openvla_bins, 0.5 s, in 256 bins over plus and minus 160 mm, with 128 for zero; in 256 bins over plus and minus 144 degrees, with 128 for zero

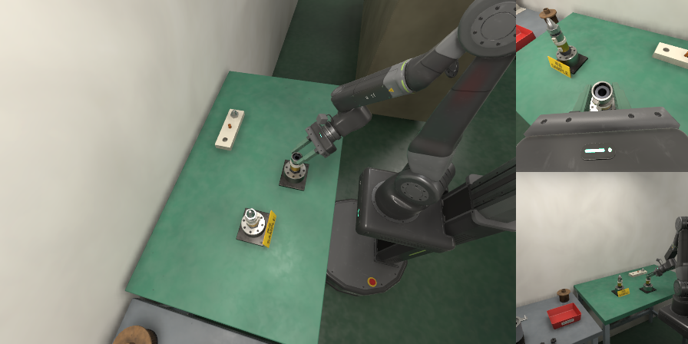R 138 -55 810, -73 55 41, -35 -81 47, 38. Base. Camera 1683, -6 -48 -88

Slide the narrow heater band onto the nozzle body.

129 132 136 128 128 128 64 128 128 128
